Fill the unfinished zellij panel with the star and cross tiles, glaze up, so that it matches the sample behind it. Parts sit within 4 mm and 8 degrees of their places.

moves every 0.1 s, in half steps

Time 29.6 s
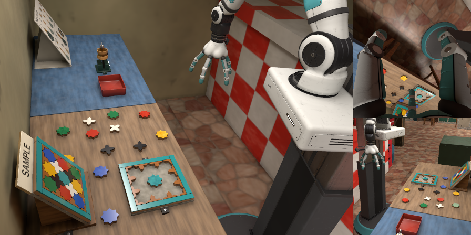C535 R555645541500600500505500400158t500410647i585472647m553573647r447573647l415472647e587501490

R502498499
Ri502499499l498499499
Ri510497495l490497495
Ri519494489l481494489
Ri518494489l482494489
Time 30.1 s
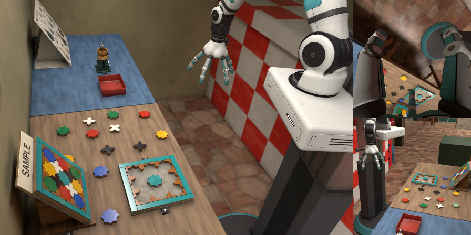C535 R555645541500600500505500400158t500410647i598468640m553573647r447573647l402468640e587501490

Ri516495489l484495489
Ri512496491l488496491
hold
hold
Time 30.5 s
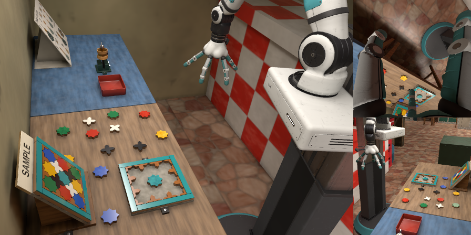C535 R555645541500600500505500400158t500410647i612463630m553573647r447573647l388463630e587501490

hold
B503496500
B510487500
B519475500
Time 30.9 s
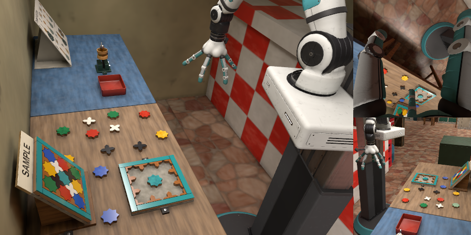C535 R553645544500600500505500400158t500410647i613463629m553573647r447573647l387463629e585501492

B527464501
B532456501
B533454501
B532457501
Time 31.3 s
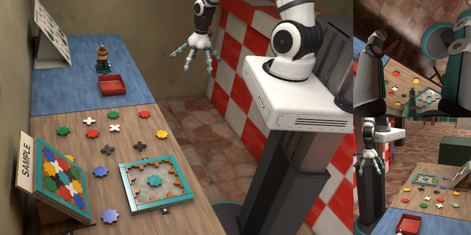C535 R537645562500600500505500400158t500410647i613463629m553573647r447573647l387463629e572501508

B527464501
B520473500
B510486500
hold
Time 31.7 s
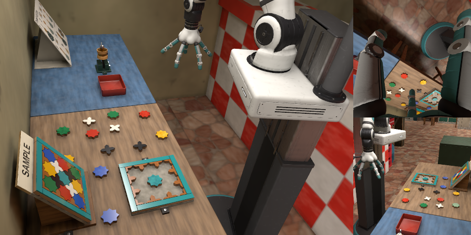C535 R529646572500600500505500400158t500410647i613463629m553573647r447573647l387463629e562500519

hold
hold
hold
hold
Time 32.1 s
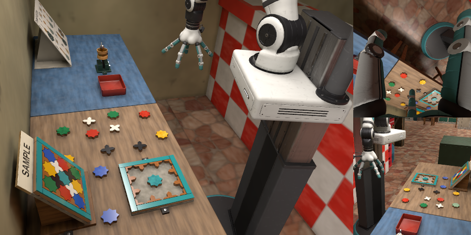C535 R530645571500600500505500400158t500410647i613463629m553573647r447573647l387463629e562501519

hold
hold
hold
R499498490500496500500t500502500m499498500r501498500
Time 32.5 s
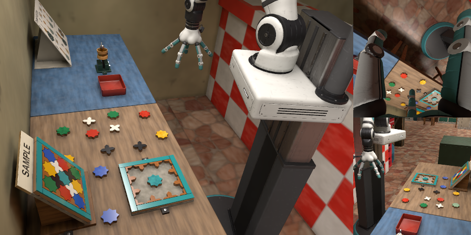C535 R530645571500600500505500400158t500410647i613463629m553573647r447573647l387463629e562501520

R496498480500492500500t500506500m497496500r503496500
R491500465500488500500t500509500m495493500r505493500
R487500454500486500500t500510500m494492500r506492500
R484500440500486500500t500510500m494492500r506492500
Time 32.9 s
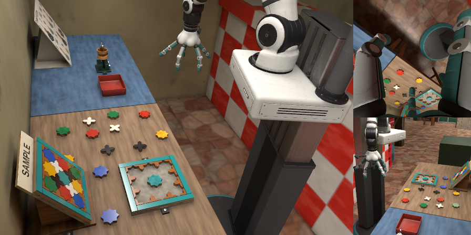C535 R528645563500600500515500401142t500421647i613463629m546564647r454564647l387463629e561499517

R481502432500486500500t500507500m494492500r506492500
R478502422500486500500t500505500m494491500r506491500
R476502416500484500500t500505500m494491500r506491500
R475502411498484501500t500506500m494491500r506491500
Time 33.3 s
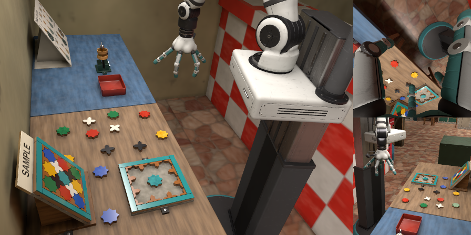C535 R523646548501600500524500403122t500428647i613463629m540555647r460555647l387463629e559497509

R475504409498486501500t500507500m493491500r507491500
R476506407498486501500t500508500m493491500r507491500
R475504409500486500500t500508500m493491500r507491500
R475504411500486500500t500508500m493491500r507491500
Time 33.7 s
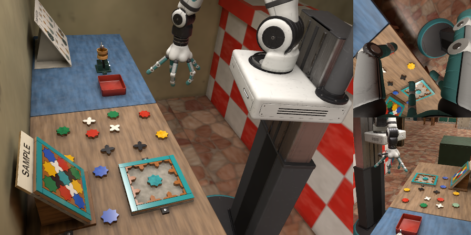C535 R517647526501600501536501407095t500439647i613463629m531543647r469543647l387463629e556495500

R476506413498484501500t500508500m493491500r507491500
R477506417498484501500t500508500m493491500r507491500
R479506423498486501500t500509500m493490500r507490500
R480504430498486501500t500510500m497495500r503495500
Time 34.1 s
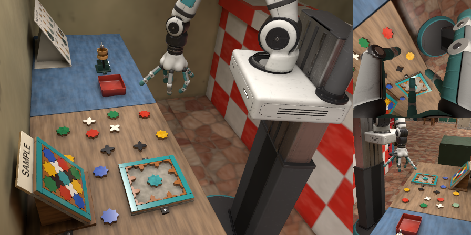C535 R512649511500600501545501411074t500448647i613463629m524533647r476533647l387463629e552494492

R484504438497486500500t500511500m497495500r503495500
R487504448497486500500t500511500
R488504458498488501500t500505499m499499499r501499499
R491504468498488501500t500508497i499500501m495493497r505493497l501500501
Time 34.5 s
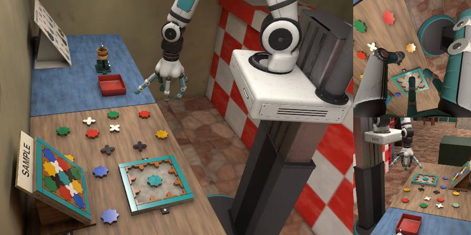C535 R508650498500600501555500416058t500461646i613463629m521529647r479529647l387463629e549495487

R496502477498490501500t500502500i500500499m499499500r501499500l500500499
R498502488498492501500
R500500497500494500500t500506499i499501501m497496499r503496499l501501501
R501500502500496500500t500501500i502500498m501501500r499501500l498500498
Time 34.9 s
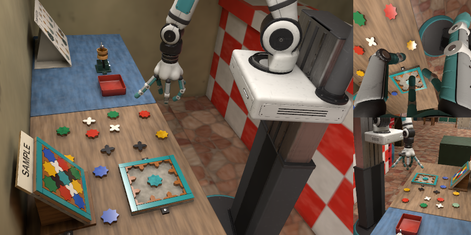C535 R508651495500600500559500419052t500464646i610464632m519527646r481527646l390464632e548495486

Rt500501500i502499498l498499498
hold
hold
Ri504499496l496499496
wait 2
R504496502i503499498l497499498
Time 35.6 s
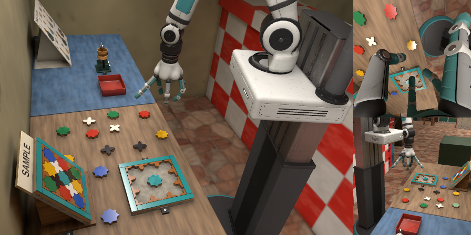C535 R507651496500600500560500420053t500465646i610464632m520528646r480528646l390464632e548495486

hold
Ri503499497l497499497
hold
hold
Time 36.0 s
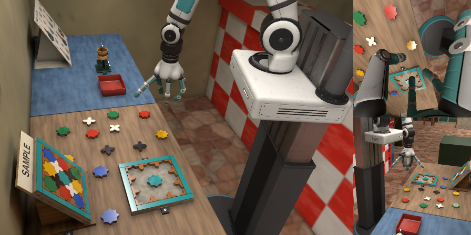C535 R508650496500600500560500420053t500465646i613463629m520528646r480528646l387463629e548495486

R501502502
R501512502e500512500
R501524502e502526499
R503534500e503538500
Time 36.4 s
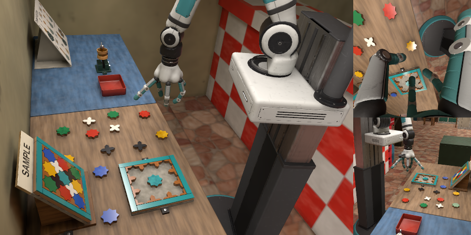C535 R508653496500600500560500420053t500465646i613463629m520528646r480528646l387463629e548498486

R503544500e496544501
R503552500e490548503
R501550502e491546502
R501542502e498544501
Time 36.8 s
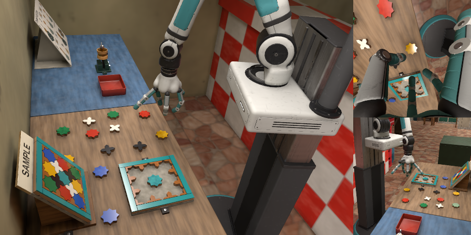C535 R508664496500600500560500420053t500465646i613463629m520528646r480528646l387463629e546508486

R501540502e500542500
R503536500e504540499
R503540500e500542500
R503538500e502540499
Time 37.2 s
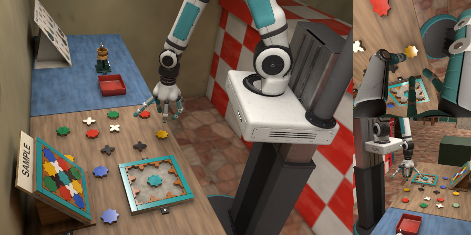C535 R508674496500600500560500420053t500465646i613463629m520528646r480528646l387463629e547516486

R501540502e500542500
R501538502e503542500
R501540502e500542500
R503540500e500542500
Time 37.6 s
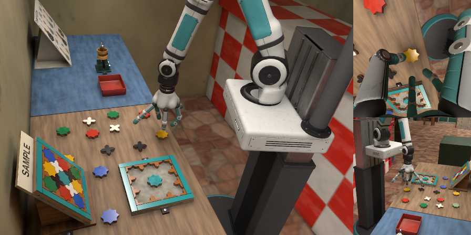C535 R508682496500600500560500420053t500465646i613463629m520528646r480528646l387463629e547525486

R503540500e500542500
R501534502e507538499
R501522502e513530497
hold
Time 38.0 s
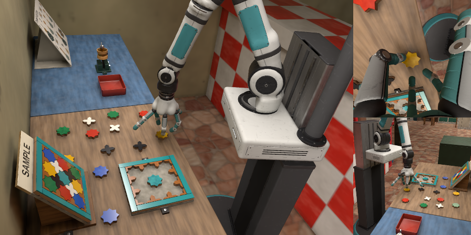C535 R508689496500600500560500420053t500465646i613463629m520528646r480528646l387463629e548533486

hold
hold
hold
hold
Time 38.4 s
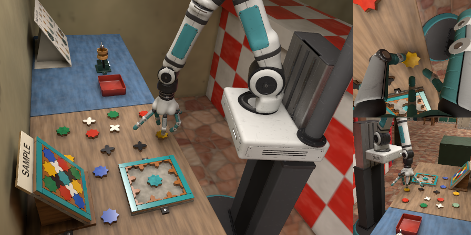C535 R508689496500600500560500420053t500465646i613463629m520528646r480528646l387463629e548534486

R501520502
R500536503m499499500r501499500
R500536503t500504500m497497500r503497500
R498526501t500508500m495494500r505494500
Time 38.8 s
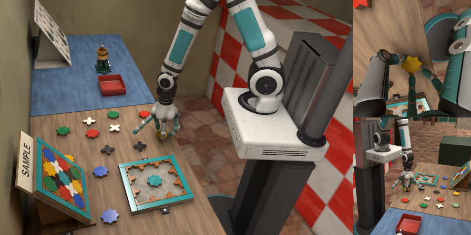C535 R508695496500600500560500420051t500466646i613463629m520527646r480527646l387463629e543537487

R503514500t500510500m494492500r506492500
R503504500t500508500
Rt500501499i499500501m499499499r501498499l501500501
Rt500503497i495502504m499498497r502497497l505502504
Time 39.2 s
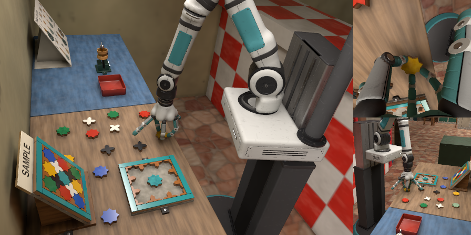C535 R507696496500600500560500420040t500471647i613463629m516522647r483523647l387463629e541538488

Ri494502505m499499498l506502505
Rt500507498i494502505m497496499r505495498l506502505
Ri494502504l506502504
Ri494502504m497496499r504495499l506502504
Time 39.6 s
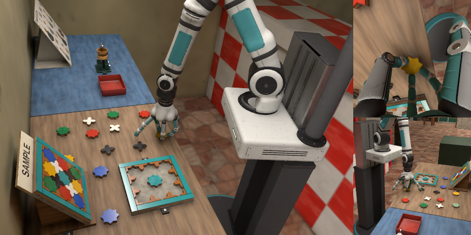C535 R507696496500600500560500420036t500475645i606466635m516521646r484522646l394466635e541538488

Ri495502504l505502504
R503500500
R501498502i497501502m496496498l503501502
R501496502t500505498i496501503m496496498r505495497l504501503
